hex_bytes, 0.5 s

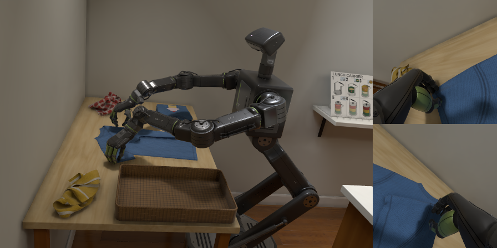R -243 672 1541, 0 100 5, -99 0 -12, 19, tips 16 35 121, 20 66 124, 4 72 124, -12 71 122, -27 74 109. L -213 707 1250, 0 100 0, 82 0 58, 17, tips 15 -30 125, 21 -62 126, 4 -63 125, -12 -63 122, -28 -65 109. Base. Camera 722, 5 38 93, 99 -13 0

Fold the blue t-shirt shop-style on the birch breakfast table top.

9CF4136287F086C707B7B7D86B78798108968327FD82F81B8008008007FF8088007FA7C37FA800800800FFF8037B880480087E7F880085A80080086280080085B800800800800
